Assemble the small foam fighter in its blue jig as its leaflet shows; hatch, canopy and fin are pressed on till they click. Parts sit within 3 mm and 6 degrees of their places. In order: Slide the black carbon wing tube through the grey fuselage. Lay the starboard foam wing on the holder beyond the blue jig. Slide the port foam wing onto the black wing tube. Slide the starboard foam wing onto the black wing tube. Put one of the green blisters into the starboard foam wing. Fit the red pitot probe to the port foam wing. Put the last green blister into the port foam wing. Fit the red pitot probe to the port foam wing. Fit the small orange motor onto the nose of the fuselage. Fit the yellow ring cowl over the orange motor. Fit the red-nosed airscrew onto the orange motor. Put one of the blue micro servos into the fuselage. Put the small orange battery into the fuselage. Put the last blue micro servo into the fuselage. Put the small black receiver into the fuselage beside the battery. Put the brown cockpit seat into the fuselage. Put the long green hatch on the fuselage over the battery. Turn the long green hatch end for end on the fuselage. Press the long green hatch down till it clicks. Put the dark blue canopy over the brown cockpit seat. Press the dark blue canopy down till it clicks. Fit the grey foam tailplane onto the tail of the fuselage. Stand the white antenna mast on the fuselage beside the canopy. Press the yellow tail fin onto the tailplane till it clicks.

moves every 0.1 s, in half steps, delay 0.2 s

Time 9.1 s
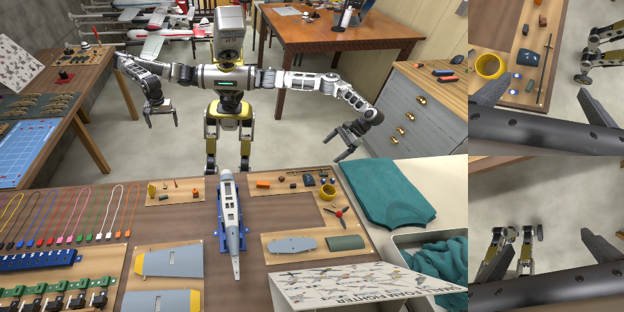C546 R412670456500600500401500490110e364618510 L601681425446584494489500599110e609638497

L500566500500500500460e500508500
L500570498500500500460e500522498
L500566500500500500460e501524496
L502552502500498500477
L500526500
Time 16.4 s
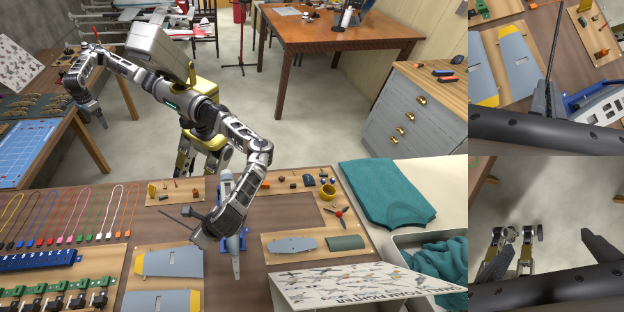C546 R329670455500600500413500549110e319618524 L461673323453584526548500588005e511636373

B530500500
B519500500
B508500500
B501500502
B499500508
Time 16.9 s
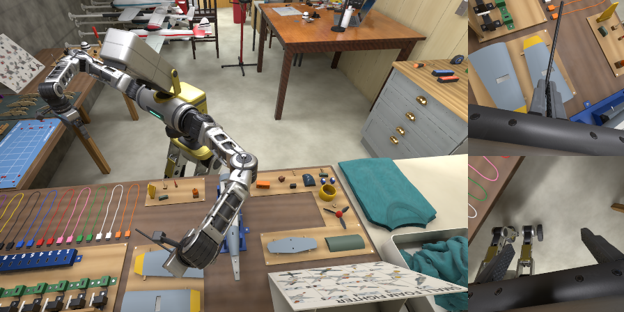C546 R318671442500600500413500549110e310618514 L450673310453584526549500587005e502636362

B500500514
B501500521
L502500499 B501500527
B500500533
B500500539
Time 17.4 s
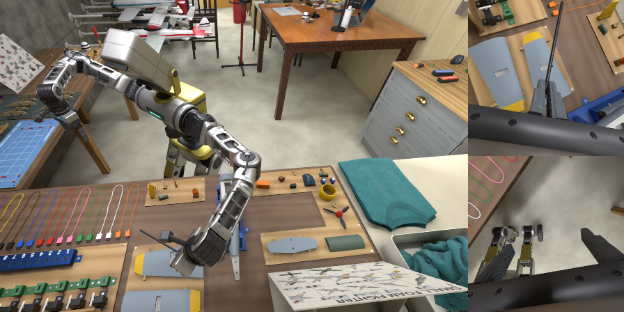C546 R320670435500600500410500544110e308618507 L460672312451584523543500590005e509636367

B500500545
R501500497 B500500550
B500500555
L502500501 B500500560
B500500565
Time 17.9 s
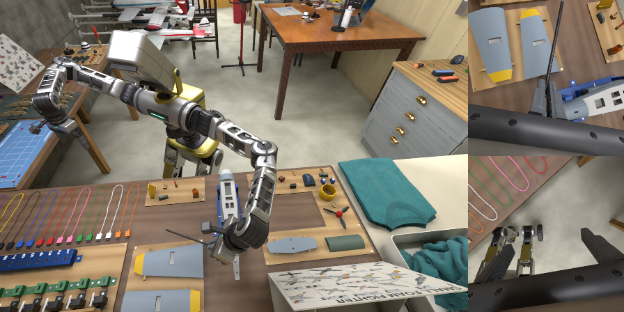C546 R327670419500600500404500529110e303618485 L484672318448584516529500596005e525636383

B500500569
B500500573
B500500576
B500500578
B500500581
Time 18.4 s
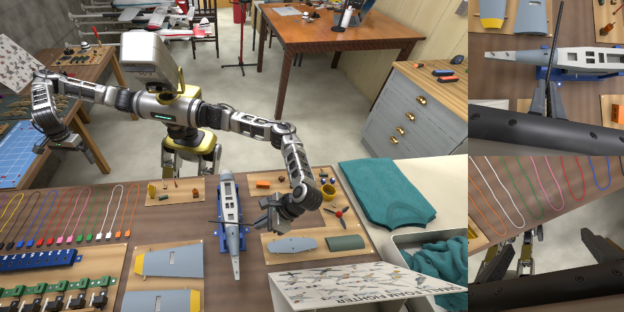C546 R343670395500600500400500504110e303618452 L521672338446584502503500600005e545636412

B500500583
B500500584
B500500585
R500500500 B500500585
B500499585
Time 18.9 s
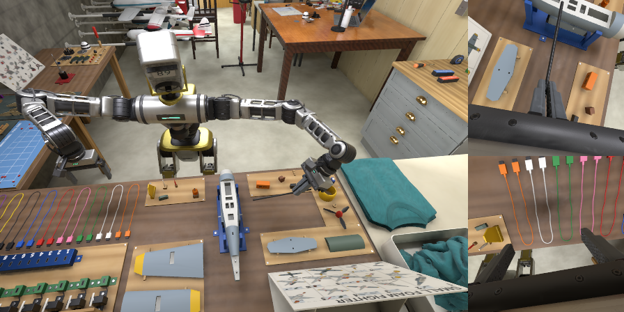C546 R369670373500600500404500473110e315618414 L557672373448584485473500596005e557636451

B500500585
L499500502 B500500584
B500500582
B500500579
B500500577
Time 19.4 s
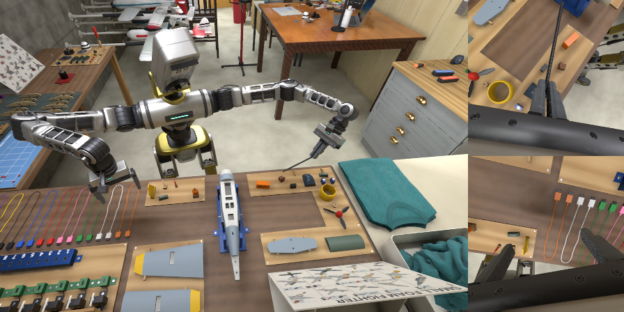C546 R403670359500600500417500444110e338618382 L580673419455584470444500583005e556637493

B500500574
B500500571
B500500567
B500500563
L501500497 B500500558
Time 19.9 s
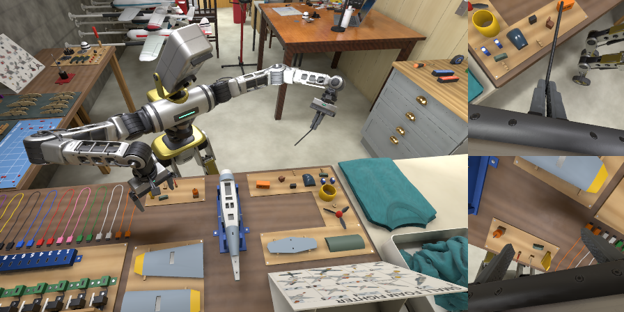C546 R437670357500600500438500422110e365618360 L588673467467584457421500562005e545637527

B500500553
B500500547
B500500542
B500500536
R499500498 B500500530
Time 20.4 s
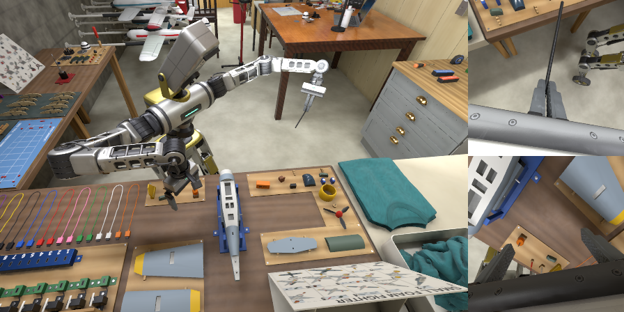C546 R457670361500600500453500412110e387618351 L586673496475584452412500547005e532637548

R497500499 B500500524
L499500498 B500500518
L501500497 B500500511
L501500497 B500500505
hold
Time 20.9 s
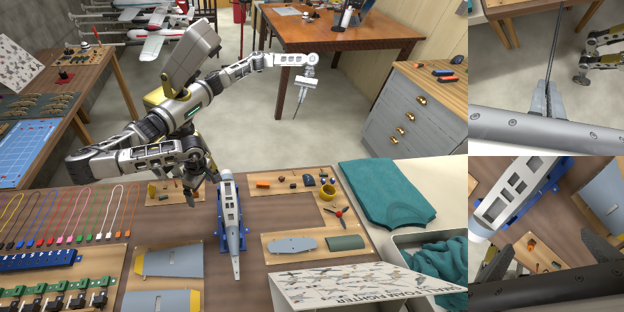C546 R467670364500600500461500408110e397618348 L583673511479584450408500538005e525636556

hold
E499500
E484501
E455504
E421507
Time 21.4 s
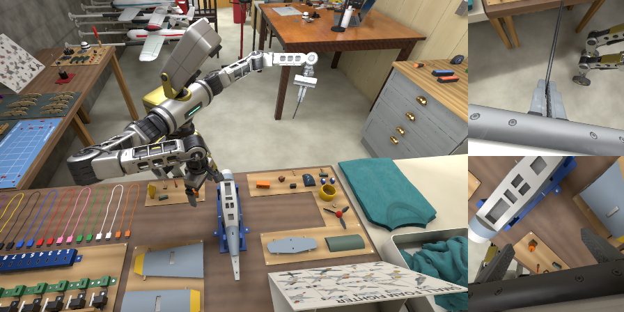C546 R467670364500600500462500408110e397618348 L583673511480584450407500538005e525636556

E394509
E383509
E391509
E417507
hold
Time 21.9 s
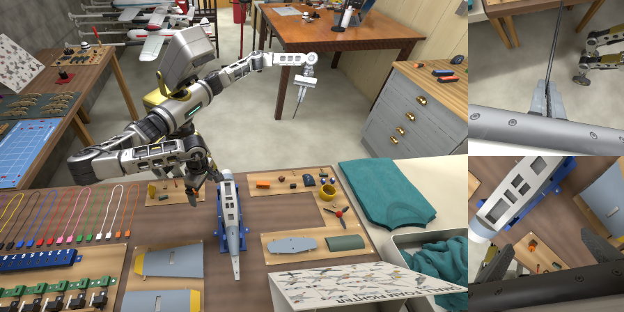C546 R467670364500600500462500408110e397618348 L583673511480584450407500538005e525636556

hold
hold
hold
hold
hold
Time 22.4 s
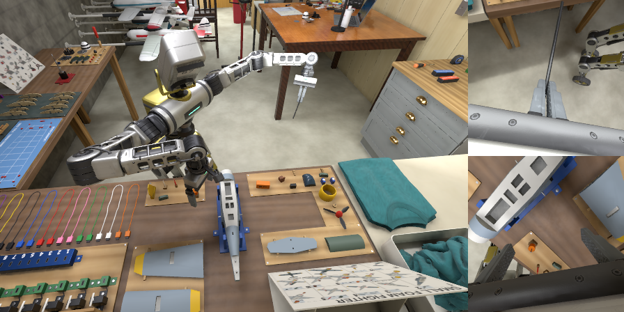C546 R467670364500600500462500408110e397618348 L583673511480584450407500538005e525636556

hold
R498506468500508500500
R496514434500518500500
R493522409500524500500e486538489
R492524399500528500500
R484526396500530500500
R477526397500530500500
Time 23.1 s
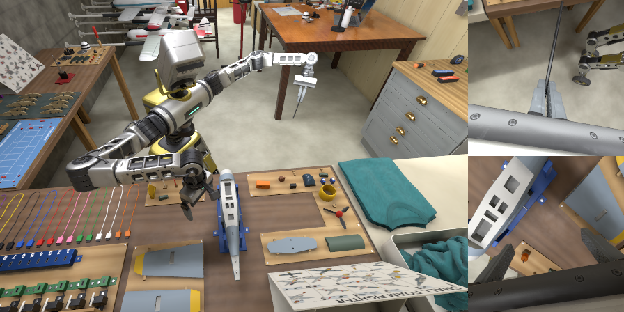C546 R465675343500600500444500417110e394625346 L583672511480584450407500538005e525636556

R467526397498532499500
R460526400497532501500
R454526403499534502500
R451526404500534500500
R450528406498532499500
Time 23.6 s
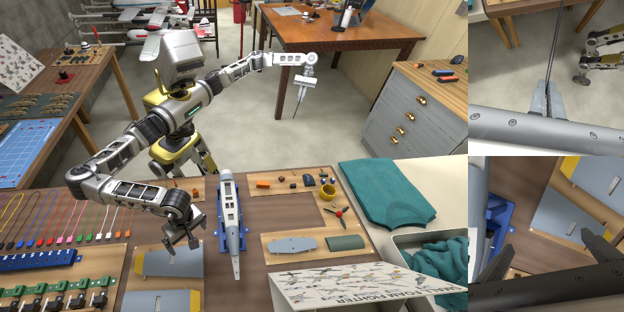C546 R457681319500600501424500435110e390631345 L583673511480584450407500538005e525636556

R447528407498532499500
R442526411497532501500
R437526415499532502500
R430526422500532500500
R425526428498532499500
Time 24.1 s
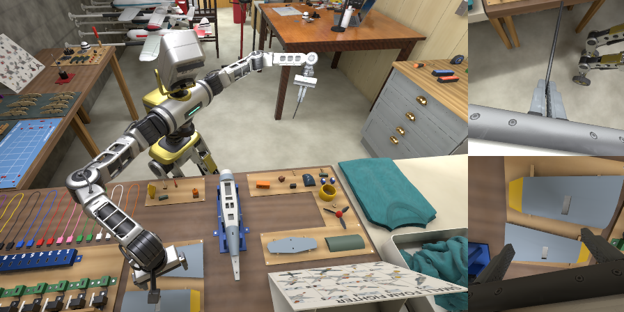C546 R441689295500600501408500461110e389635344 L583673511480584450407500538005e525636556

R419524434497532501500
R419526441499530502500
R440538456500520500500
R466546475498512499500
R487532490
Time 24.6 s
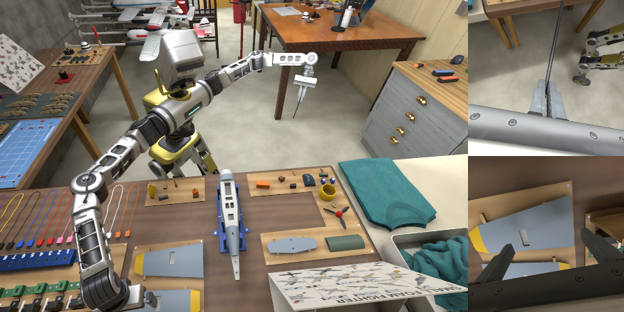C546 R421697278500600501401500486110e391639343 L583672511480584450407500538005e525636556

hold
hold
hold
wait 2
R507484516
R513474529
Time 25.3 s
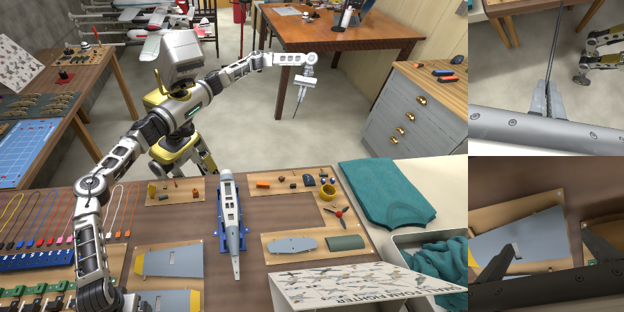C546 R419701277500600500401500489110e391640343 L583673511480584450407500538005e525636556

R512494526499500497500
R507522516
R503524507
hold
hold
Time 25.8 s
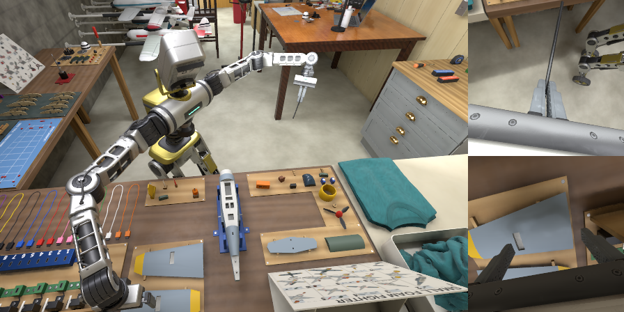C546 R422701282501600500401501489110e385641345 L583673511480584450407500538005e525636556

hold
R501518498500502500500
R501534498
R500540500
R502536501
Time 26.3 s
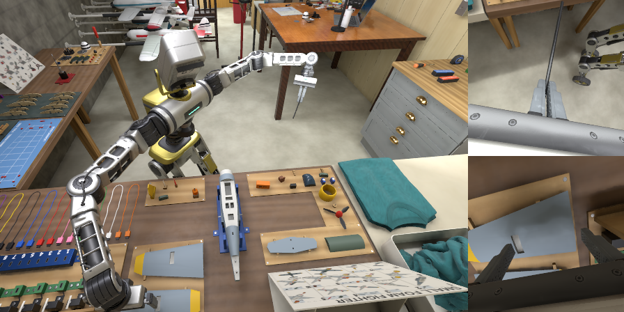C546 R422705282501600500401501489110e386642345 L583673511480584450407500538005e525636556

R502522501
hold
R500500500
R500500500501500498486
hold
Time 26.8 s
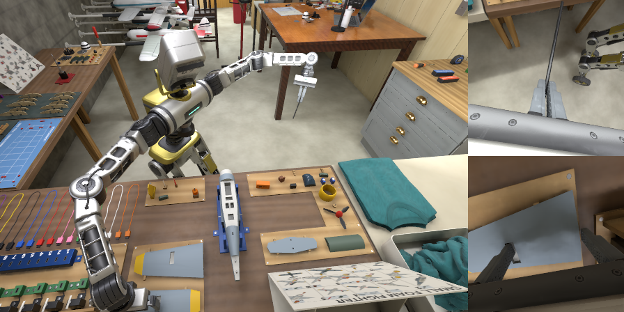C546 R422710282501600500401501489110e386643344 L583673511480584450407500538005e525636556

hold
hold
hold
hold
hold
hold
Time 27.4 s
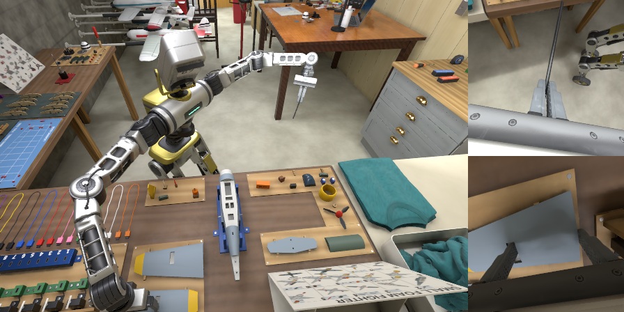C546 R422710282502600500401502489097e386643344 L583673511480584450407500538005e525636556

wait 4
R503470502
R510444506
R511456509
R504484505
hold
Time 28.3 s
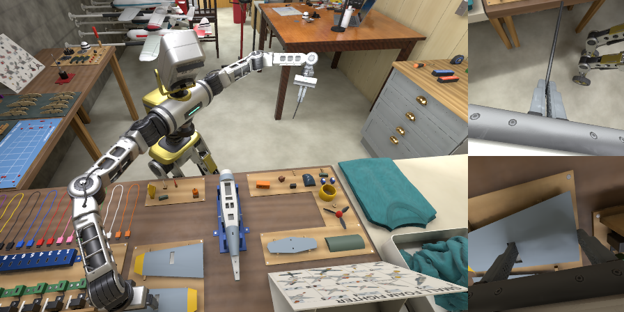C546 R423703283502600500401502489096e385642345 L583673511480584450407500538005e525636556

hold
R514482511
R530464523
R543450533
R548444536
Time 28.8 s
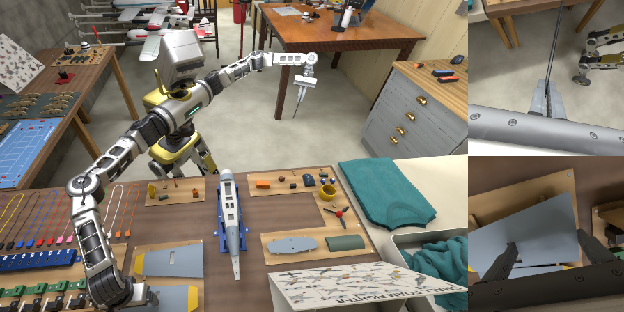C546 R426699285502600500401502489096e385641345 L583672511480584450407500538005e525636556

R543448533499500502500
R538454530
R545450534
R558438543
R567438551
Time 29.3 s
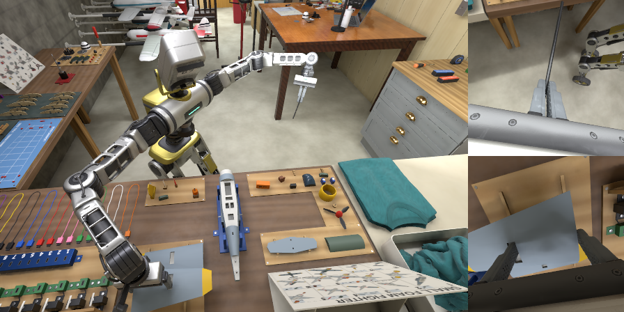C546 R437686294501600499401501490096e386638345 L583673511480584450407500538005e525636556

R571448556e533468497
R577462559
R579472563
R582486565
R582496565
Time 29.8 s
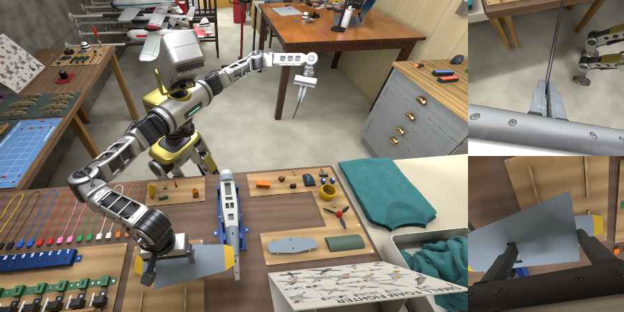C546 R456672308501600499401501490096e395631344 L583673511480584450407500538005e525636556

R582500565
R583500563e562474503
R584500566502500501500
R584498566
R583502563
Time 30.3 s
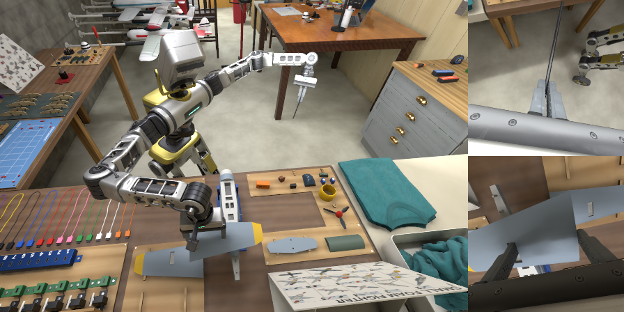C546 R478671326501600500401501490096e411625344 L583672511480584450407500538005e525636556

R583504563
R581514564e573490519
R579524563e571494522
R577538559
R574550555
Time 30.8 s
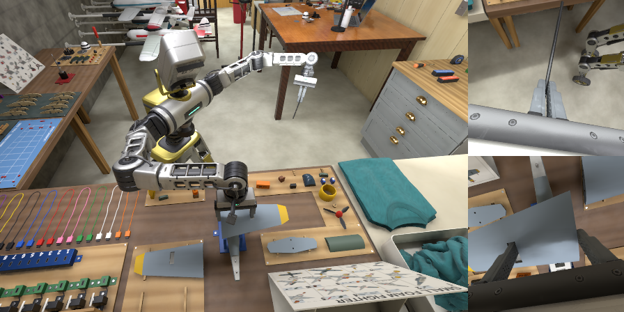C546 R501673343500600500401500490096e431622349 L583672511480584450407500538005e525636556

R569560552
R563566550
R560570548
R561570547e565534535
R559572546500498500500e564534541
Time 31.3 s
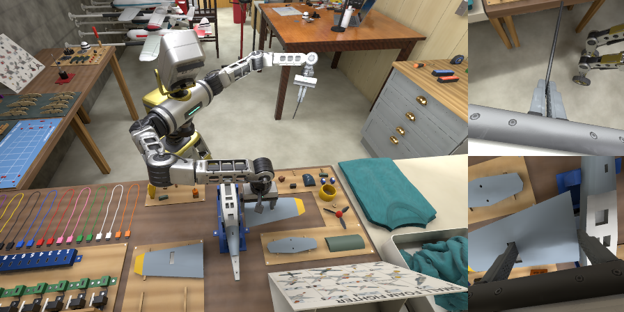C546 R520688358500600500401500490096e449630356 L583673511480584450407500538005e525636556

R554570542e557538542
R535566526e541540530
R517558510e519534514
R503534502e503516502
R499512502
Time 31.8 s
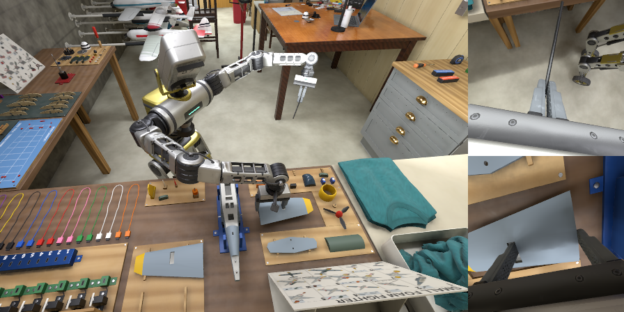C546 R532707368499600500401499489096e462640365 L583673511480584450407500538005e525636556

R500500500
hold
R500500500
R500506500
R500512500
R500516500498502499500
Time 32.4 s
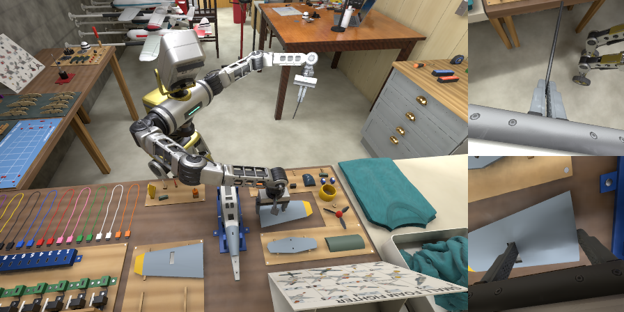C546 R533710368500600500401500489096e462641365 L583673511480584450407500538005e525636556

R500514500
R500508500
hold
hold
R500500500500500500511
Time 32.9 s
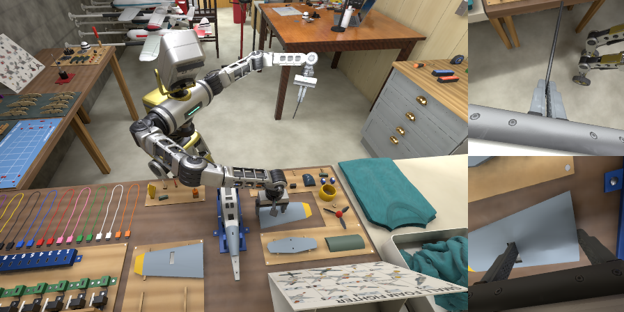C546 R533713368500600500401500490096e462642365 L583673511480584450407500538005e525636556

hold
hold
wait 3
R500494500
R500470500
R498440499
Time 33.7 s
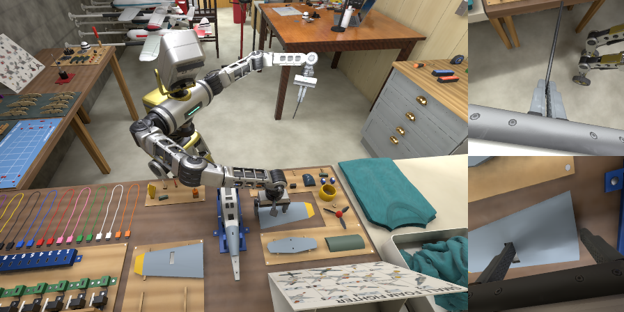C546 R533713368500600500401500490107e462642365 L583673511480584450407500538005e525636556

R491416495
R483404490e477448488
R472404481e466444484
R456416473
R437440461
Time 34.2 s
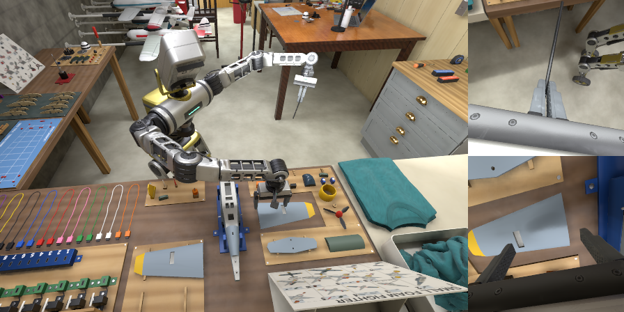C546 R530694366501600499401501490107e457630362 L583673511480584450407500538005e525636556

R423464450
R414484445
R412494444e413494458
R411498443e412496464
R411500443e413502470
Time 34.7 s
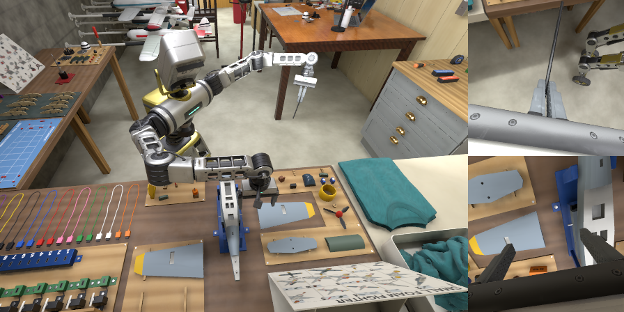C546 R511682354501600499401501490107e436625350 L583673511479584450407500538005e525636556

R411502443
R411500446
R410500445
R411500443
R411502443
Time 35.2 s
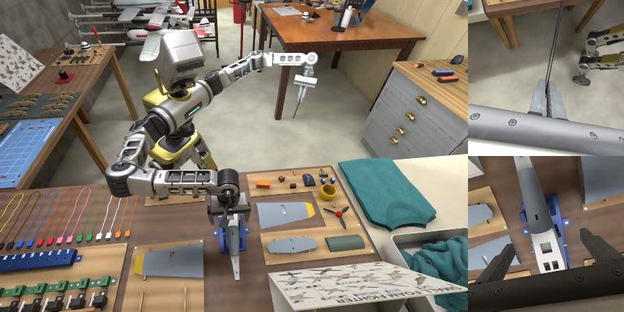C546 R484682337501600499401501490107e412628343 L583673511480584450407500538005e525636556

R412502444e426516502
R414510445
R418524447
R430552457501500503500
R449574469
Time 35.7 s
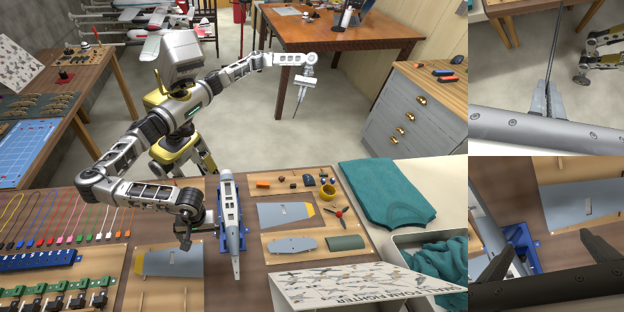C546 R461684322501600500401501490107e392635344 L583673511480584450407500538005e525636556

R473576483
R488564493
R497538498
hold
hold
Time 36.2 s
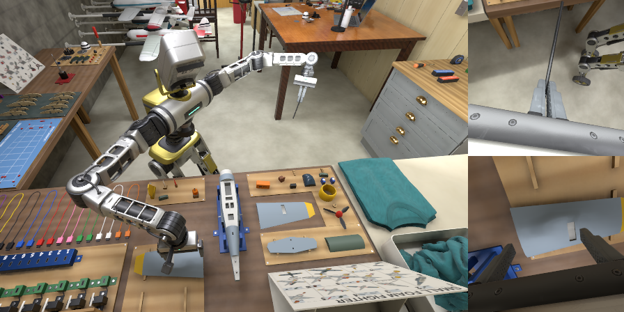C546 R453701318500600500401500490107e387640344 L583673511480584450407500538005e525636556

hold
hold
R497520505
R492540509499498497500
R491550506
R496544502
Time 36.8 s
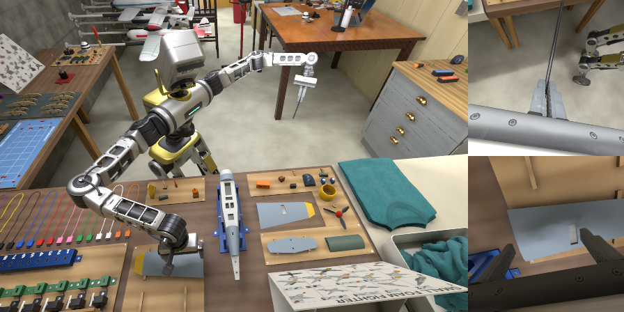C546 R453704319500600500401500490107e386642345 L583673511480584450407500538005e525636556

R499526502
R499522502502500501489
hold
hold
hold
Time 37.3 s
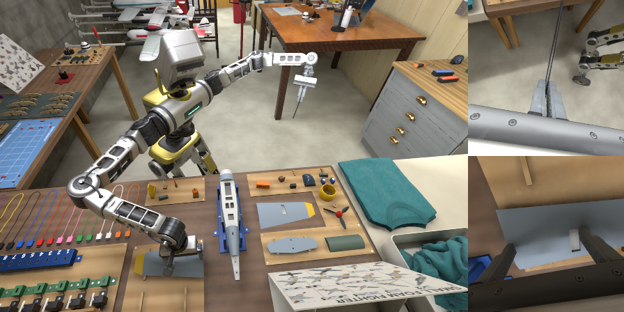C546 R453709319502600500401502489097e385643345 L583673511480584450407500538005e525636556

hold
hold
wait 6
R498492499501502503503
R502470501501500503511
R515454502e507482500
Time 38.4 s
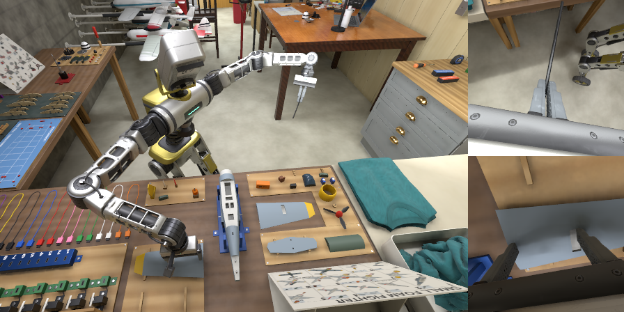C546 R452710319501600500401501489097e385643345 L583673511480584450407500538005e525636556

R520456505
R515472502499500502500
hold
hold
hold
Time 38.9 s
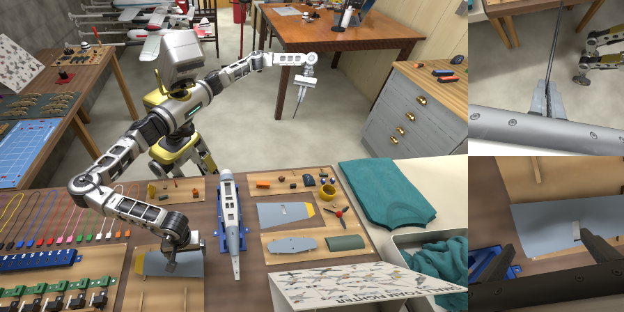C546 R455701320500600500401500488108e388640344 L583672511480584450407500538005e525636556

R500520500
R500538500
R499546502502502501500
R500540500
R500524500
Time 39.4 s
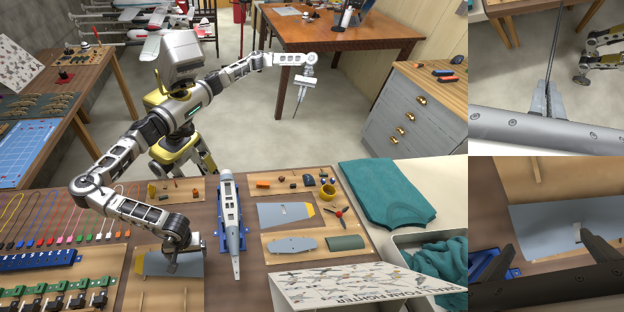C546 R455706320500600500401500489108e388641344 L583672511480584450407500538005e525636556

hold
hold
R500498500500500500489
hold
hold
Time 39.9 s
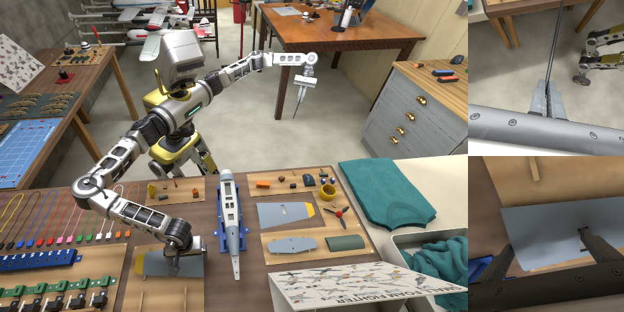C546 R455710320500600500401500490108e389641344 L583673511480584450407500538005e525636556

hold
hold
hold
hold
hold
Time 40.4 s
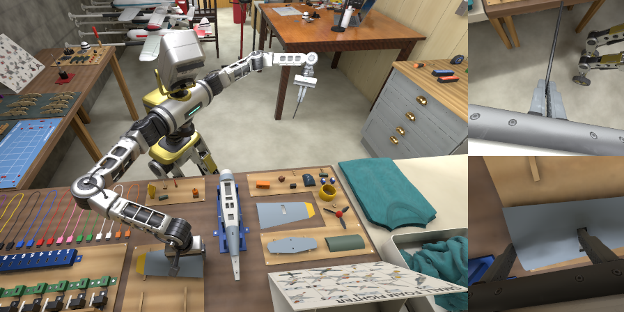C546 R455710320500600500401500490098e389641344 L583673511480584450407500538005e525636556

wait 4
R500470500
R500438500
R500412500
R500402500
R500396500500500500500e501474503
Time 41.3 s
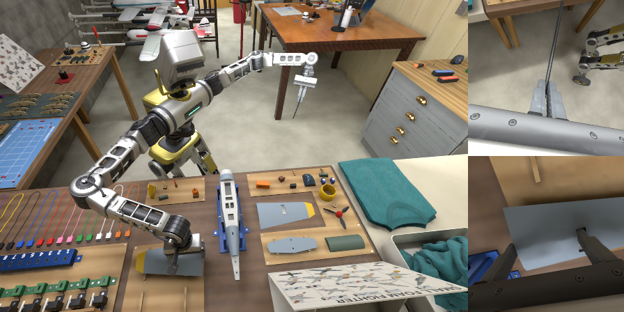C546 R455699320500600500401500489097e388640344 L583673511480584450407500538005e525636556

R500398500e505468503
R500410500
R500428500
R502458501
hold
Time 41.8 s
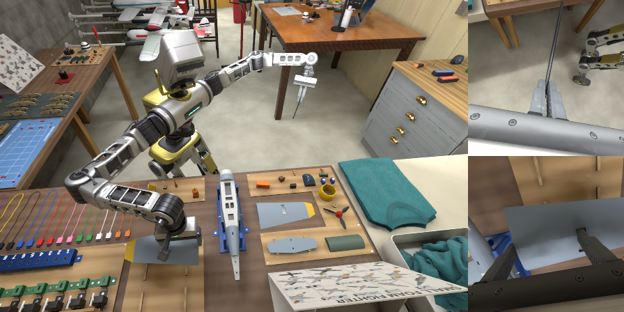C546 R455675320500600500401500489097e389633345 L583673511480584450407500538005e525637556

R500500500
hold
hold
hold
R500496500 L500496500
R500486500e498486499 L500486500e500484500
